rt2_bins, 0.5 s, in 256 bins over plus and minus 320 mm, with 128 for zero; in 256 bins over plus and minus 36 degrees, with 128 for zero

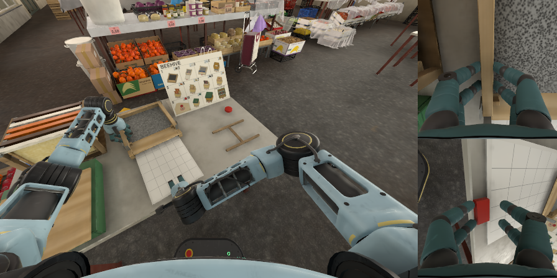R 330 115 792, 45 29 -84, 71 45 54, 40, tips 19 -28 131, 19 28 131, -19 28 131, -19 -28 131. L 599 440 806, 13 9 -99, 54 -84 -1, 12, tips 19 14 130, 19 -15 131, -19 -14 130, -19 14 130. Base. Head 0 50. Camera 132 3 1351, 64 0 -77, 0 -100 0

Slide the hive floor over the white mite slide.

0 128 128 128 128 128 128 164 128 128 128 128 128 128 128 128 128 128 128 128 119 122 128 128 128 128 255 128 128 128 128 128 128 128 128 128 128 128 128 128 128 128 128 128
